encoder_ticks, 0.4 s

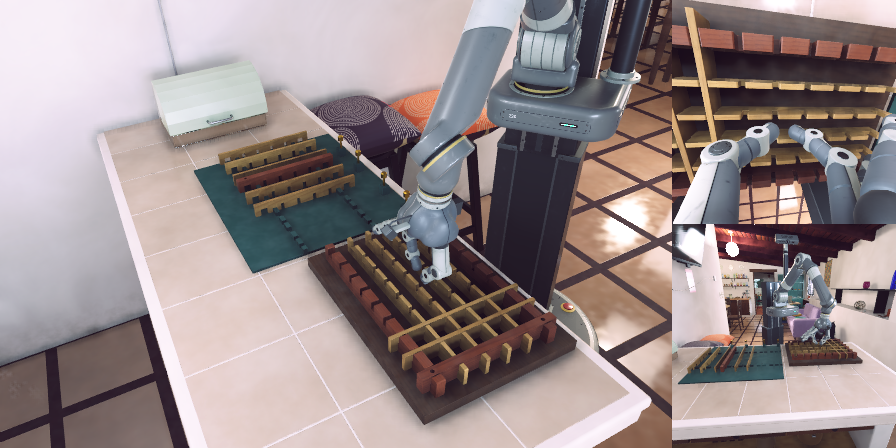R joints -1 42 -6 98 -19 51 110, 610 -66 97, -7 -12 -99, -54 -83 14, 12, tips 0 -19 176, 30 124 158, 0 16 178, -30 121 160. Torso joints 861. Base. Camera 1379 244 794, -68 -45 -58, -51 86 -6
2035,2524,1983,3164,1837,2633,3297,12,0,-19,176,30,124,158,0,16,178,-30,121,160,861,0,0,2048

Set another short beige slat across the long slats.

2124,2490,1961,3237,1847,2579,3210,13,0,-19,176,30,125,157,0,17,178,-30,124,157,862,0,0,2048
